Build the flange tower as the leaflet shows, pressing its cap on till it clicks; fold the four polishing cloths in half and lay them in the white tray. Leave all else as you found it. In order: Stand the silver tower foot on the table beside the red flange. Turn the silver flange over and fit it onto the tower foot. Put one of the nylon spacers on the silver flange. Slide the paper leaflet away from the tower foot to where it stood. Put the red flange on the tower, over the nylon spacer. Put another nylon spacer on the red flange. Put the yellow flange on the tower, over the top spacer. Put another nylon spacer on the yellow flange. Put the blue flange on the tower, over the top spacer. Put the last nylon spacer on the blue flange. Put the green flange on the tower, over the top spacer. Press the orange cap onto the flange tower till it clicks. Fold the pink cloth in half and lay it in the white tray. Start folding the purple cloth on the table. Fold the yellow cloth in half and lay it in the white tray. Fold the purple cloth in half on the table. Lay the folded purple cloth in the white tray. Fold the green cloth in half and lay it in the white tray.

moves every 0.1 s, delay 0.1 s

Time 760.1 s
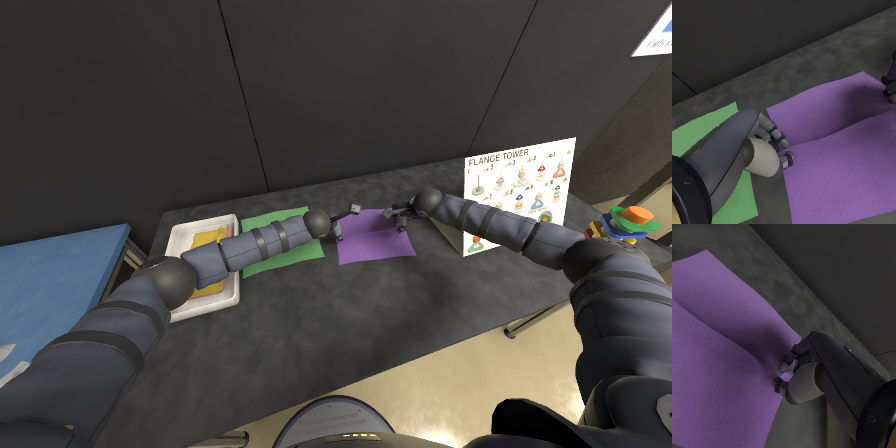C546 R555641384509600501481501598004t515533623i516559624m507544567r490541560l479540554e608577301 L504641375536593505519498402000t516464623i516442624m507457570r490459563l479460557e425588301 E492546

Rm500500503r500500502l500500502 Lm500500502l500500501
Rr500500503l500499502 Lr500500501
R500500501m500500503l500500502
Rr500500502 Li499496502l501500501
Rl500500501
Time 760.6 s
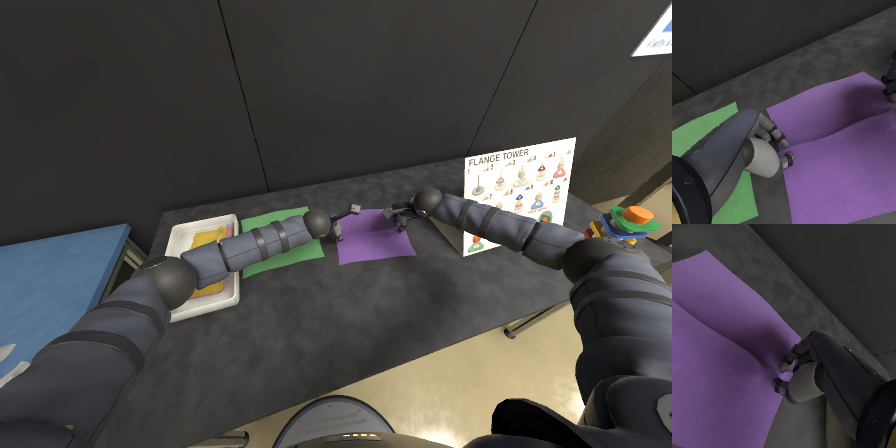C546 R555641384509600501481501598006t515532624i516561625m507544571r490541563l478540557e608576301 L504641375536593505519498402000t516464623i516443624m507457573r490460564l478460558e425588301 E492546

R501501500t500504499i500496499
Rt501511497i502489497m500500499r500500499l501500499
Rt502517494i503483494m500500497r500500497l501501498
R500500501t501515495i502486495
Ri502489496m500500497r500500497l500500498
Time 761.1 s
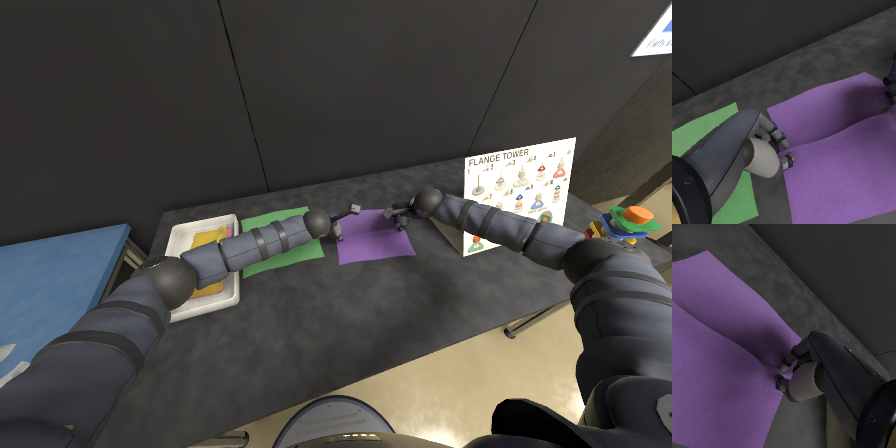C546 R555641384509600501481501598000t516539622i517554623m507544570r490541562l479540556e608577301 L504641375536593506519498402001t516466623i516443624m507457573r490460565l479460558e425588301 E492546

Rt501511496m500500497r500500497l500500498
R500501501t501512496i502488496m500500497
Rt501513495i502488495m500500497r500501497l500501498
Rt501514495i502487495m500500497l500501498
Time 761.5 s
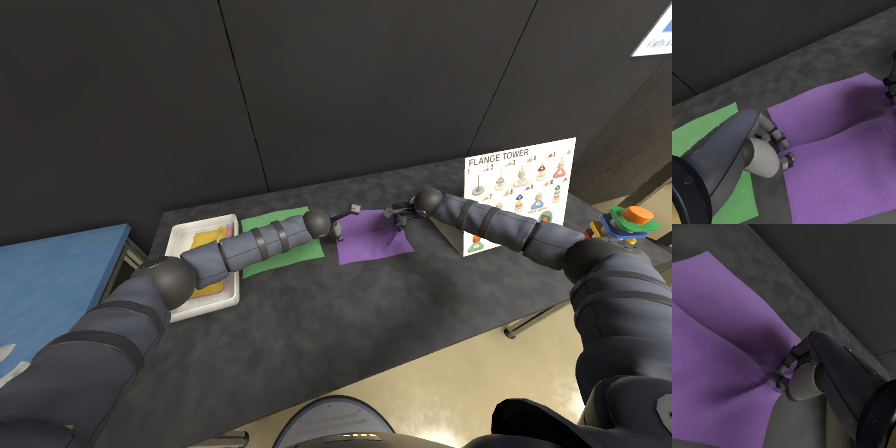C546 R555641384509600501481501598000t516538622i517553623m507544566r490541559l478540554e608577301 L504641375536593506519498402001t516466623i516443624m507457573r490460565l479460558e425588301 E492546

Rm500501498l500501498
Rm500501498r500501499
R500500500i501486494 L500501500
R500498500r499501499 L500496500
R500496501t501515495 L500490499t499503501i499495501r500500501
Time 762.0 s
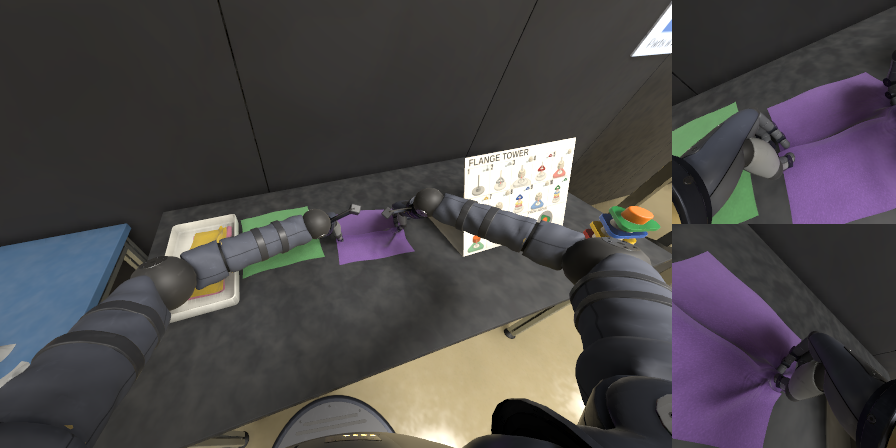C546 R555641384509600501481501598000t516538622i517553624m507545563r490542557l478541551e608576301 L504641375536593505519498402002t516467623i516443625m507457573r490460565l479460558e425587301 E492546

R500494500 L501483498t500508501i500491500m499500501l500501501
R500493499 L502485488t500512501i500486500r500500501
R500494500i503485494 L504492475499500500500t500512500i500486500m500500501r500500501
R500496500t502515494 L505498467498500499500m500500501e489504495
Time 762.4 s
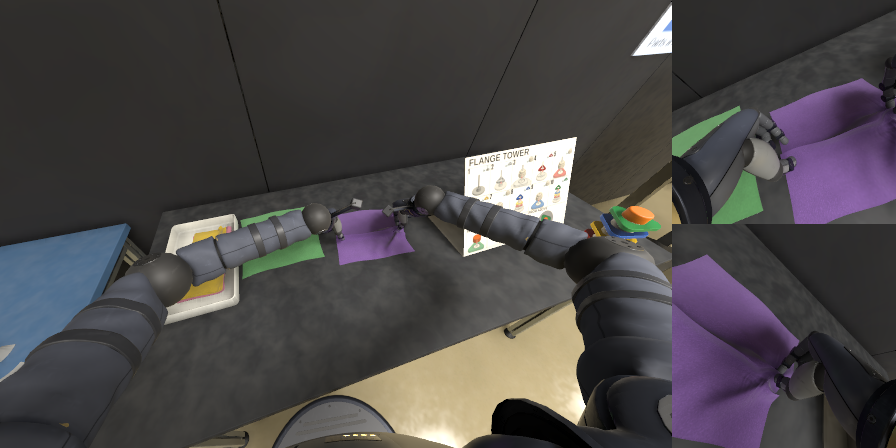C546 R555639384509600501481501598000t516539623i516554624m507545563r490543556l478541551e609576300 L505635372536593505519498402015t515474624i516433625m506456573r490460565l479461559e423586301 E492546

R499497500 L506500465t500504500e490504495
R499496500t501516494 L506500465e492505495
R500496500i501485493 L507500465498500500500
R501497500 L506502470
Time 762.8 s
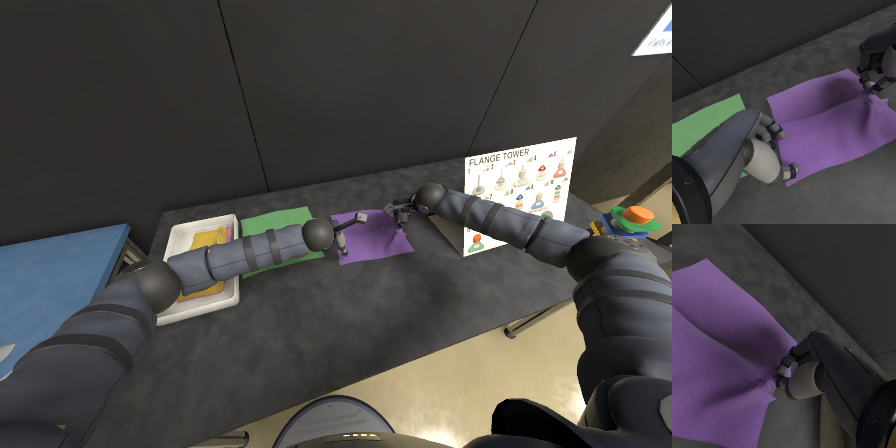C546 R555637384509600501481501598000t517538623i518553624m507545563r490543556l478541551e609575300 L507635357537593504519496402028t515482624i515423625m506457574r490460566l479461559e419588299 E492546

R500498500 L504505478
L502509488
L501512496
L500510499
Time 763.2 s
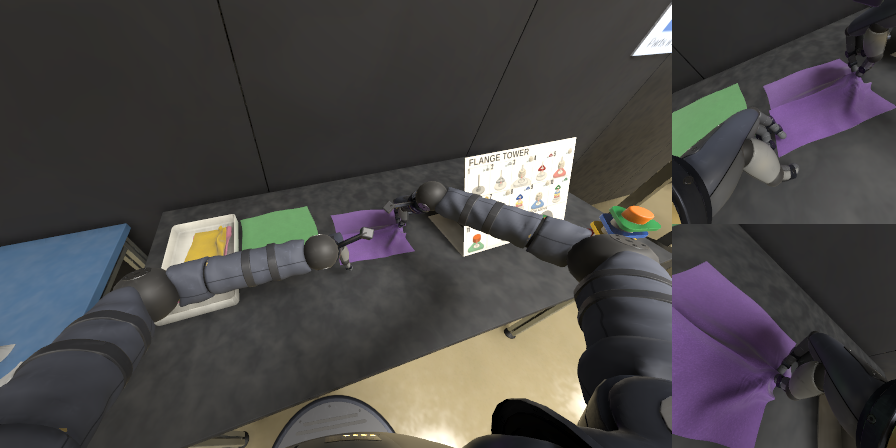C546 R555636384509600501481501598000t516539623i516553624m507545563r490543556l478541551e609575300 L509637347537593503520495402028t515483624i515423625m506456574r490460566l479461559e418591297 E492546

L500507500
L500504500
hold
hold
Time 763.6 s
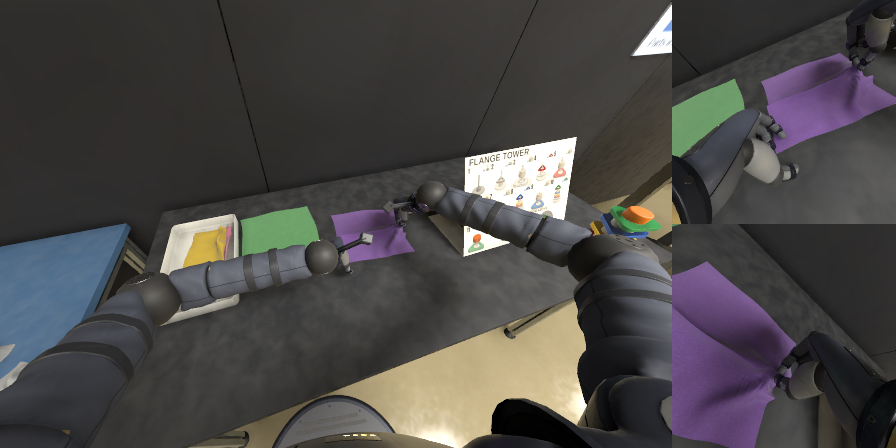C546 R555636384509600501481501598000t516539623i516553624m507545563r490543556l478541551e609575300 L509640347537593502519495402028t515483624i515423625m506456574r490460566l479461559e418593296 E492546

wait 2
L500501500
L500502500
L500503500
hold
L500503499
Li499500500
Li499500500
L500503499
L500504496
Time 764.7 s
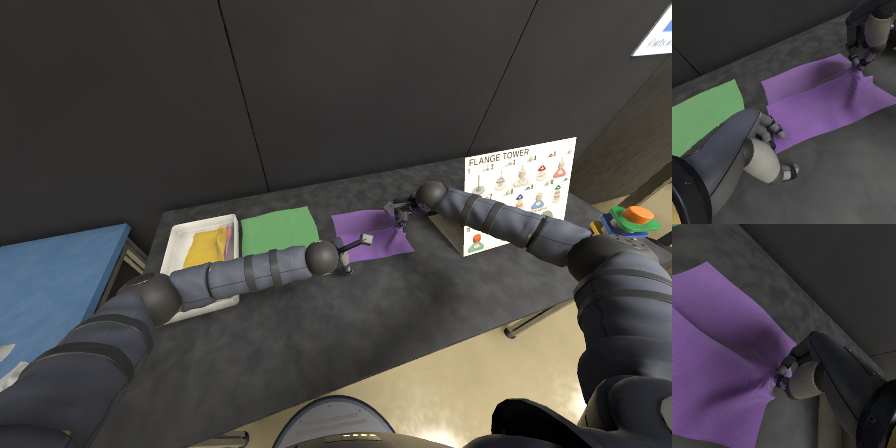C546 R555636384509600501481501598000t516539623i517553624m507545563r490543556l478541551e609575300 L509640347537593503519495402028t515483624i515424625m506456574r490460566l479461559e418593296 E492546

L501503492
L501503490
L502504489
L502504489i500505500
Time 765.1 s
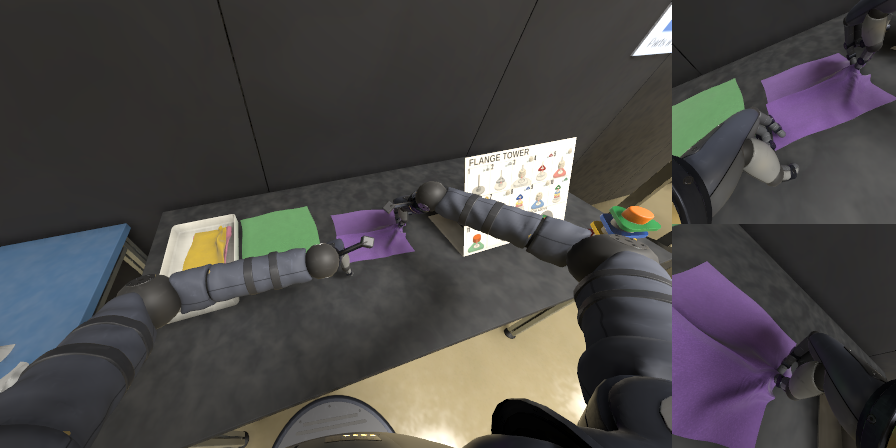C546 R555636384509600501481501598000t516539623i517553624m507545563r490543556l478541551e609575300 L509640345537593503520496402030t515483624i515420625m506456574r490460566l479461559e418594296 E492546

L502504489i500507500
L502503489i500509500
L503504489i500510500
L502504489i500509499
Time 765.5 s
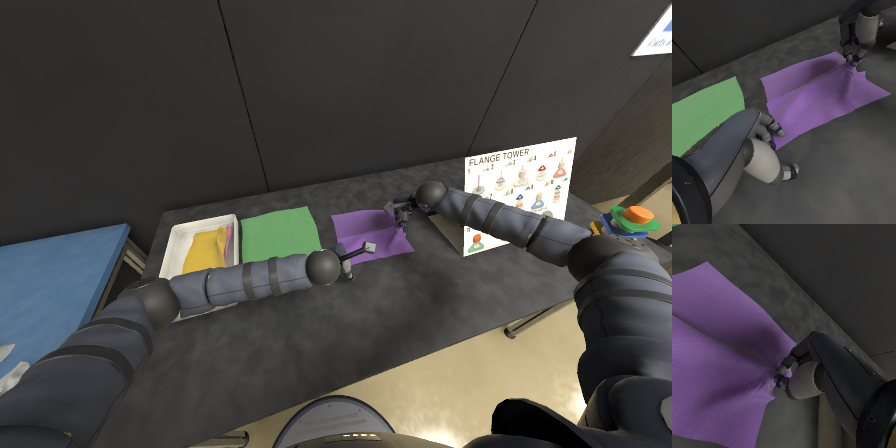C546 R555636384509600501481501598000t516539623i517553624m507545563r490543556l478541551e609575300 L510640342537593504520496402030t515483624i515420626m506456574r490460566l479461559e418595295 E492546

L502504489i500509499
L502504493i500510499
hold
hold
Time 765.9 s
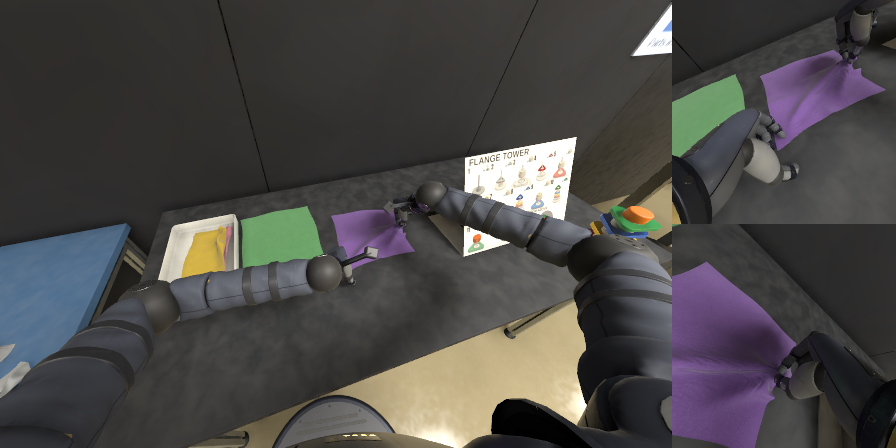C546 R555636384509600501481501598000t516539623i517553624m507545563r490543556l478541551e609575300 L510640339537593504520496402028t515483624i515422626m506456574r490460566l479461559e418596294 E492546

Li501509499
hold
Li501509499
L501503497
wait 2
Li500506499
L501502498
L501497498i500505499
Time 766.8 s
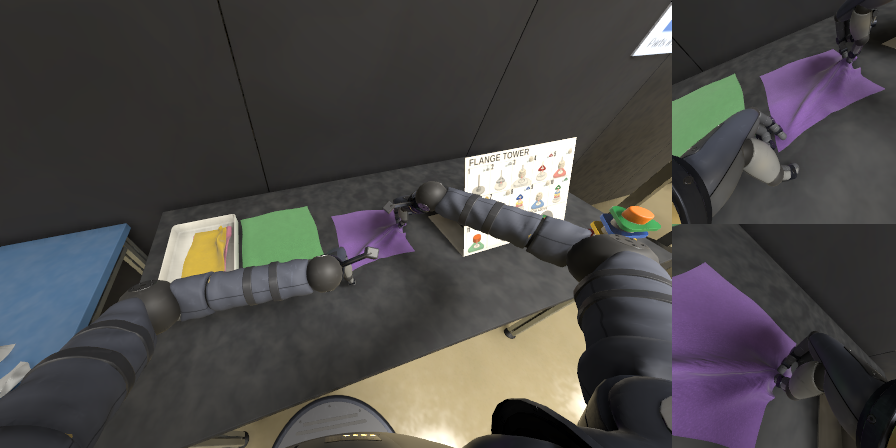C546 R555636384509600501481501598000t516539623i517553624m507545563r490543556l478541551e609575300 L511640338537593503520496402027t515483625i515425625m506456574r490460566l479461559e418596294 E492546

L500491500
L499487509499501499500i500499500
L498489518i499495501
L496495528499501500500i499494501e501489507
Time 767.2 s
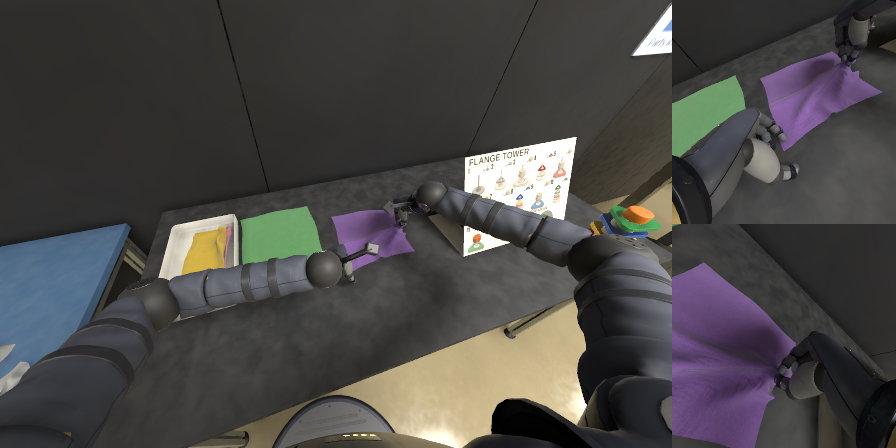C546 R555636384509600501481501598000t516539623i517553624m507545563r490543556l478541551e609575300 L510637340538593502519494402025t515483625i515430624m506457574r490460566l479461559e418595295 E492546

L496499535499502500500i500496501e503488508
L496501537500502499500e504491507
L496503531500502499500
L497506517
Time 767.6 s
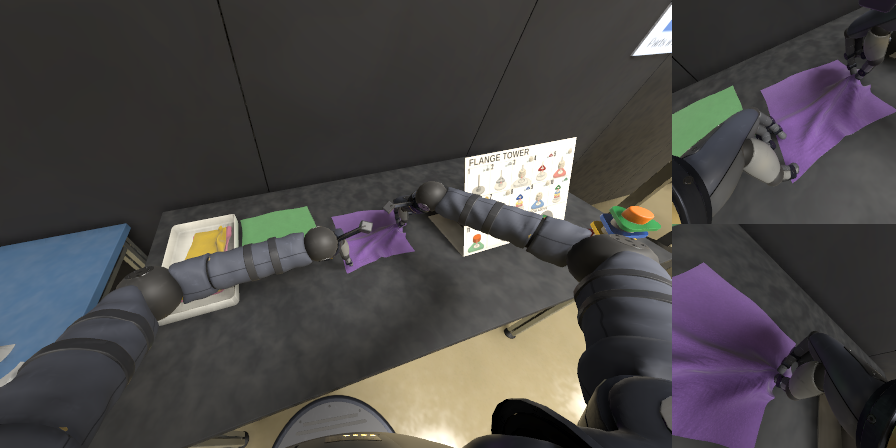C546 R555636384509600501481501598000t516539623i517553624m507545563r490543556l478541551e609575300 L509636353538592500516493402027t515482625i515424626m506457574r490460566l479461559e419590298 E492546

L499508506
L500508500
L500505499
hold
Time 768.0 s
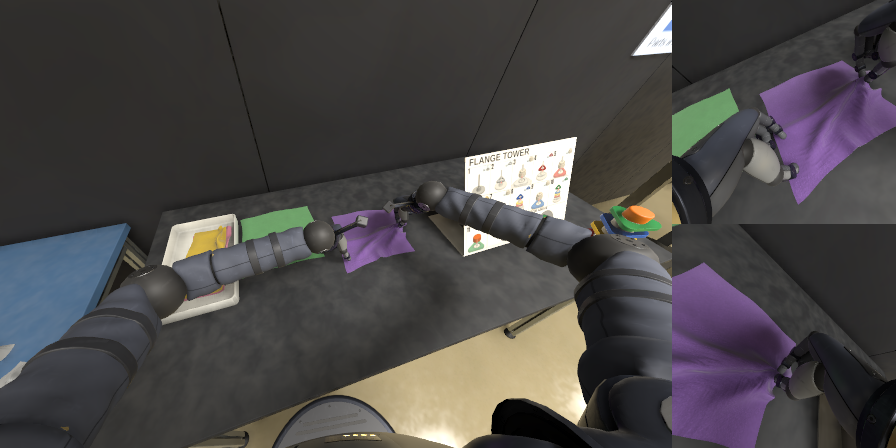C546 R555636384509600501481501598000t516539623i517553624m507545563r490543556l478541551e609575300 L509639358538592499515493401027t515482625i515424626m506456574r490460566l479461559e421590298 E492546

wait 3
L500500500
L500502500
L500503500
hold
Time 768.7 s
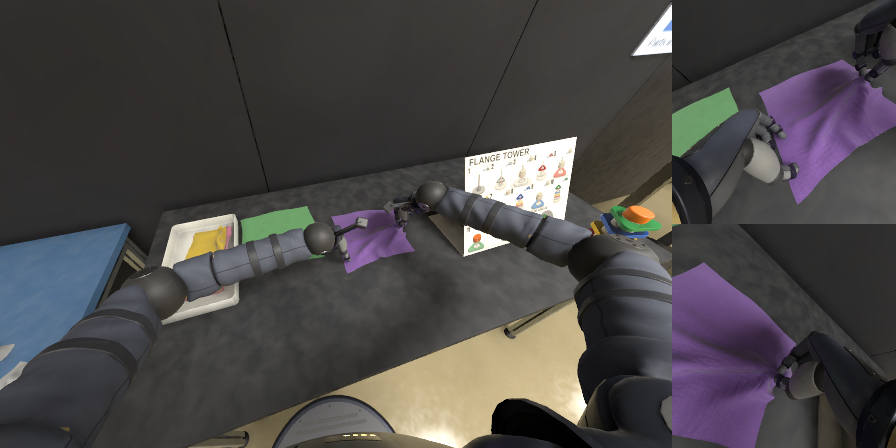C546 R555636384509600501481501598000t516539623i517554624m507545563r490543556l478541551e609575300 L509640358538592499516493401027t515482625i515424626m506456574r490460566l479461559e421591298 E492546

L500503499
hold
Li499499500
L500503500
hold
L499503502
L499503504
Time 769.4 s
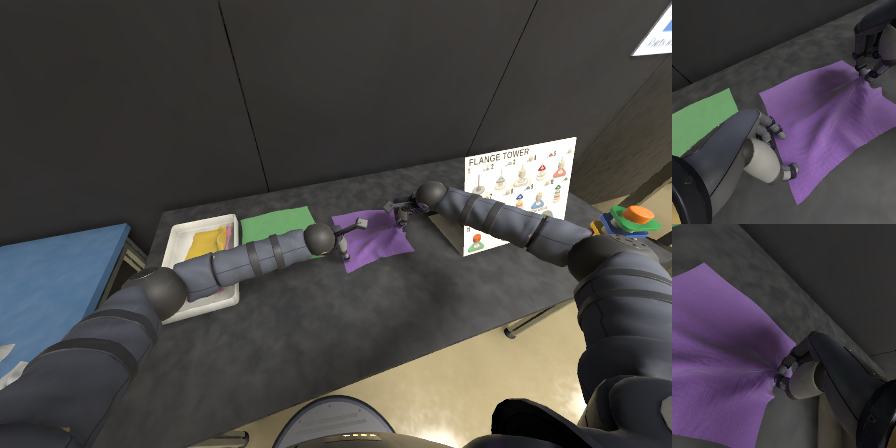C546 R555636384509600501481501598000t516539623i517554624m507545563r490543556l478541551e609575301 L509640358538592500515494401027t515482624i515424625m506456574r490460566l479461559e421591298 E492546

L499503505i499498500
L499503505i499496500
L498503505i499494500
L498503505i499492501
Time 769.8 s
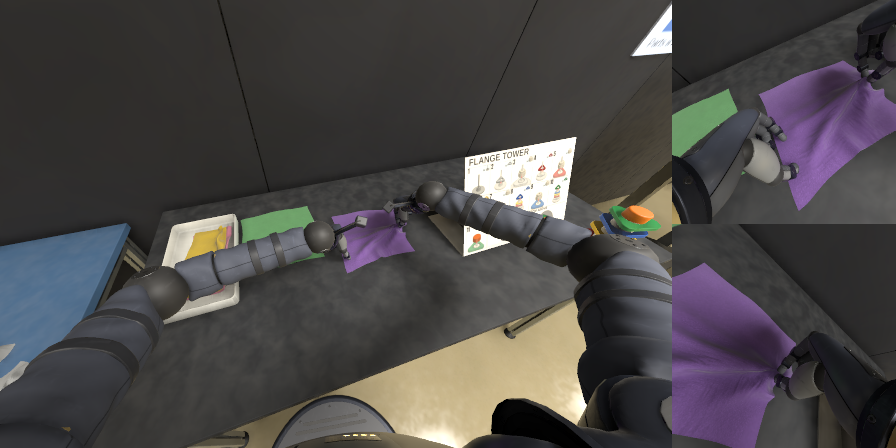C546 R555636384509600501481501598000t516539623i517554624m507545563r490543556l478541551e609575301 L509640360538592500515493401025t515482624i515429625m506457574r490460566l479461559e421591299 E492546

L498502506i499491501
L498503506i499490501
L498504506
L498504504i499491501
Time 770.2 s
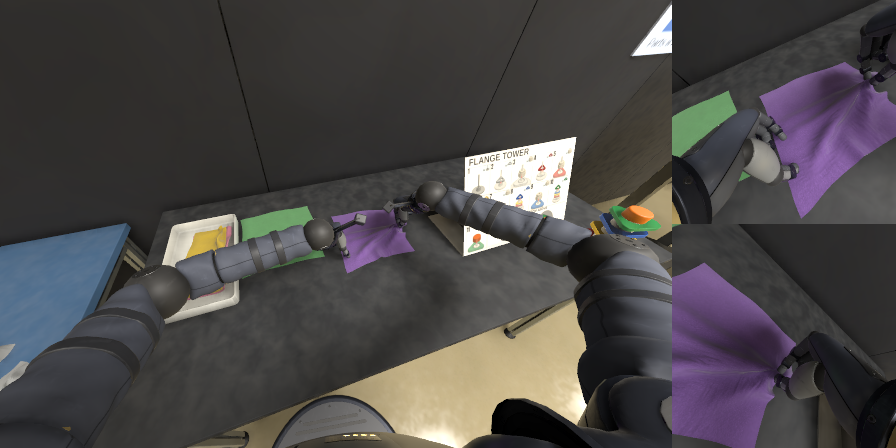C546 R555636384509600501481501598000t516539623i517554624m507545563r490543556l478541551e609575301 L508640362539592500515493401026t515482625i515427625m506457574r490460566l479461559e422591299 E492546

Li499490501
Li499489501
hold
Li499489501
Li499488501
Li499488500
L498504502
L498501502
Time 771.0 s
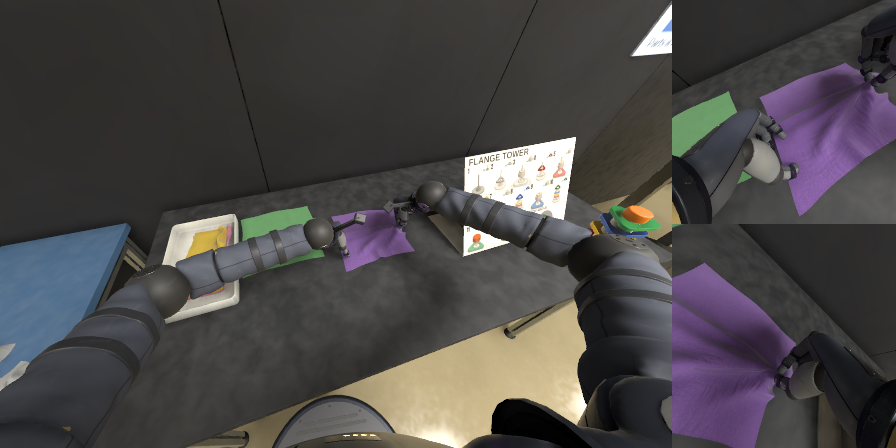C546 R555635384509600501481501598000t516539623i517554624m507545563r490543556l478541551e609575301 L508640363539592500515494401028t515482624i515423625m506457574r490460566l479461559e422591299 E492546

L498495502
L499487502i499495500
L500481503i500505500
L498483509502499501500i501508500
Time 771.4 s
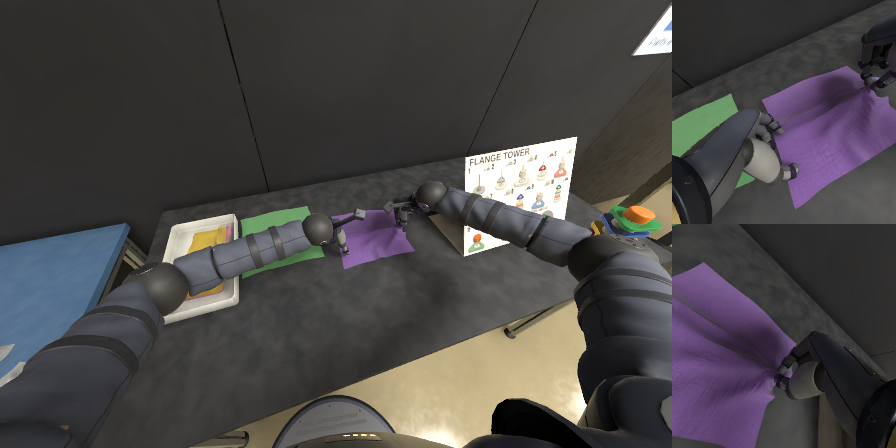C546 R555636384509600500481501598000t516539623i517554624m507545563r490543556l478541551e609575300 L508636363538592499516493401032t515483624i514414625m506456574r490460566l479461559e422589299 E492546

L497491518503499501500i501508500
L497497520503499501500
L497499515i500502500
L498499508502500500500e502495503
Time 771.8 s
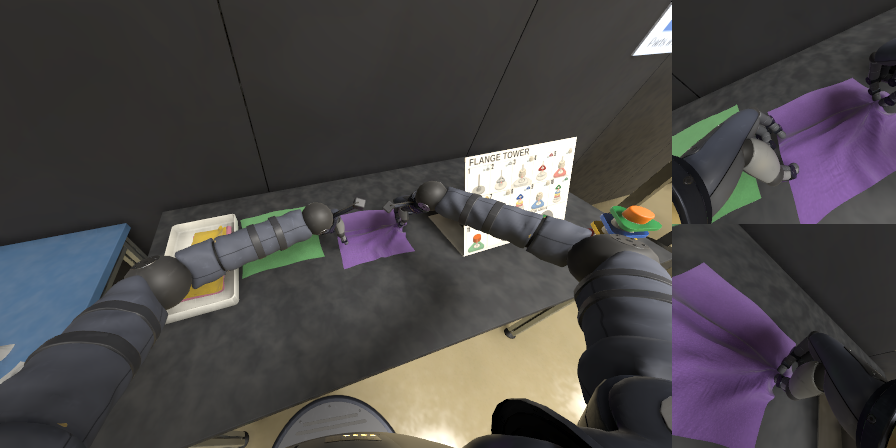C546 R555636384509600501481501598000t516539623i517553624m507545563r490543556l478541551e609575300 L507633370537593503517497402028t515483624i515423625m506456574r490460566l479461559e423587301 E492546

L499499503501500500500i500501500e500496502
hold
hold
hold
hold
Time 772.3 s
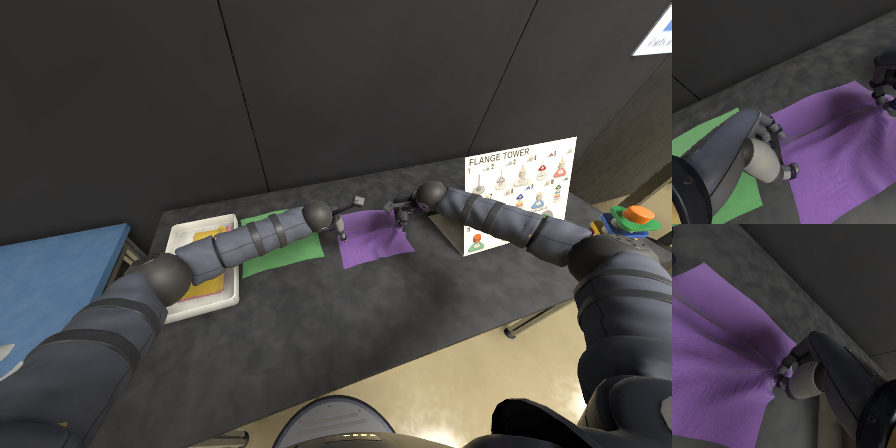C546 R555636384509600501481501598000t516539623i517553624m507545563r490543556l478541551e609575300 L506633372537593504517498401028t515482625i515423625m506456574r490460566l479461559e424586302 E492546

hold
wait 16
L500501503
L500503506501500500500
L500504509
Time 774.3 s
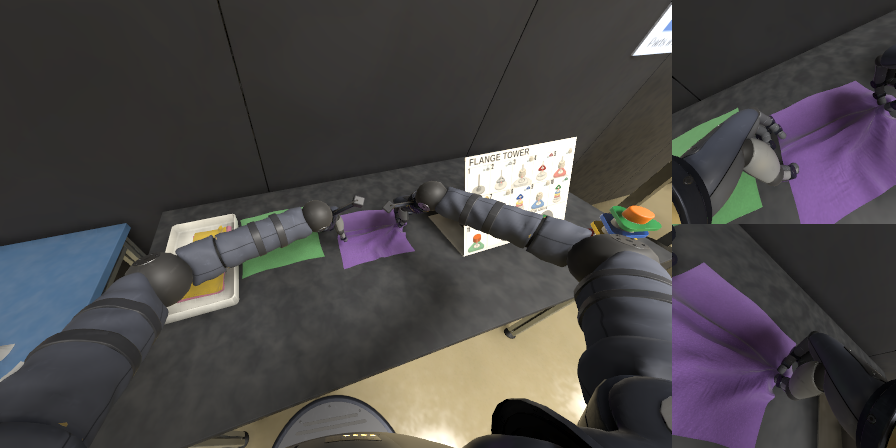C546 R555636384509600501481501598000t516539623i517553624m507545563r490543556l478541551e609575300 L506633372537593504517498401028t515482625i515423625m506456574r490460566l479461559e424586302 E492546

L500506510501500500500
L500507507
L500508503
L500509500
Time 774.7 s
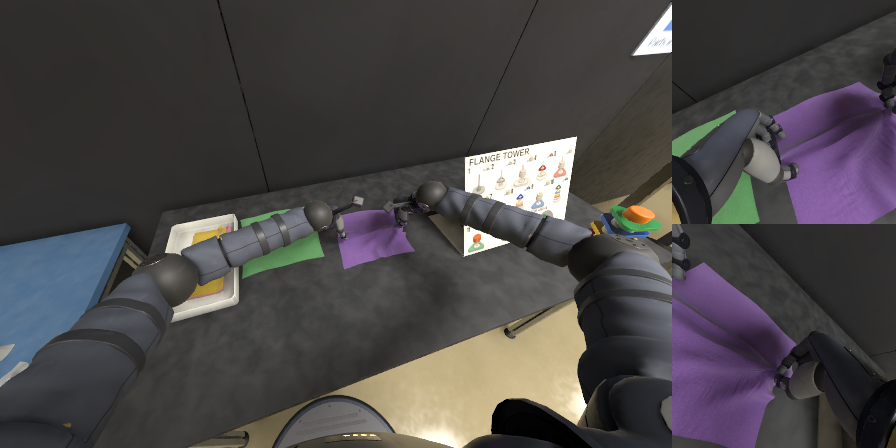C546 R555636384509600501481501598000t516539623i517553624m507545563r490543556l478541551e609575300 L506636376537593505517499401028t515482625i515423625m506456574r490460566l479461559e426586302 E492546

L500509500
L500507500
L500504500
hold
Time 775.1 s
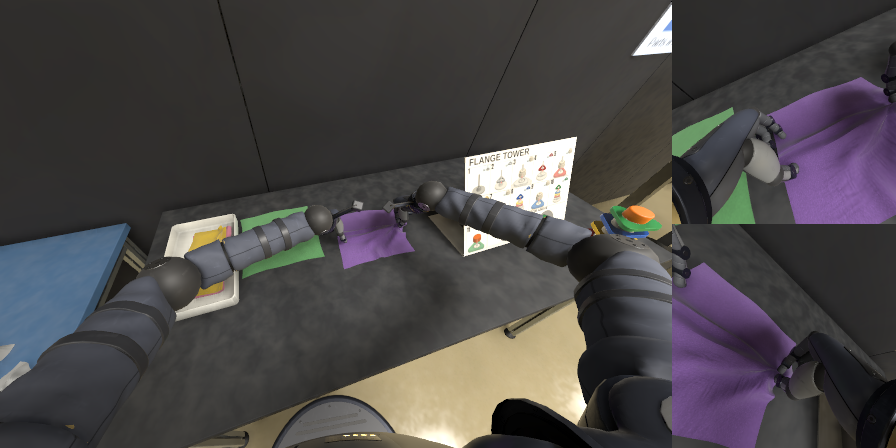C546 R555636384509600501481501598000t516539623i517553624m507545563r490543556l478541551e609575300 L506639376537593505517499401028t515482625i515423625m506456574r490460566l479461559e427588301 E492546

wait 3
L500501500
L500502500
L500503500
L500503499
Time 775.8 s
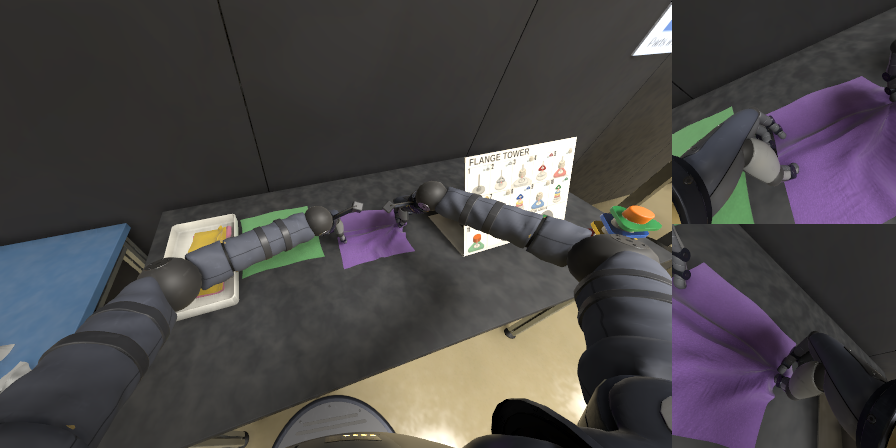C546 R555636384509600501481501598000t516539623i517553624m507545563r490543556l478541551e609575300 L506640376537593505517499401028t515482625i515423625m506456574r490460566l479461559e427589301 E492546

L500503499
hold
hold
Lt500501500
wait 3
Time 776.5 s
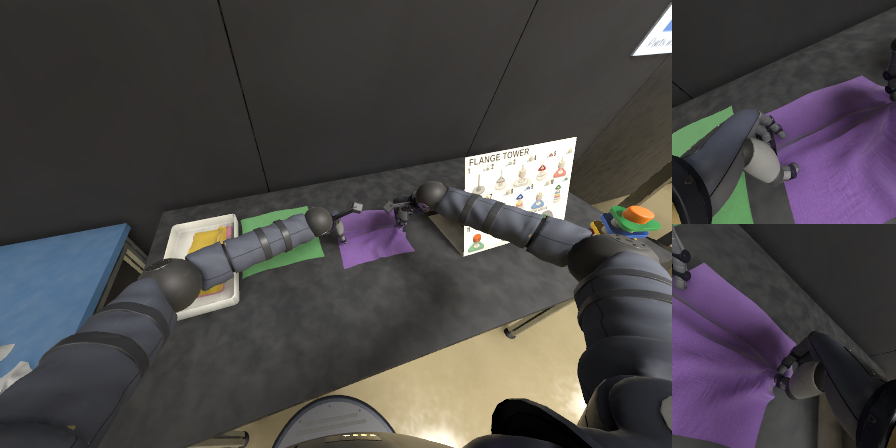C546 R555636384509600501481501598000t516539623i517553624m507545563r490543556l478541551e609575301 L506640376537593506517499401027t515482624i515423625m506456574r490460566l479461559e427589301 E492546

Lt500499500i500502500
Lt500495500i500505500
L500504500
hold
L500503499t500495500i500505500
Li500506500
Lt500495500
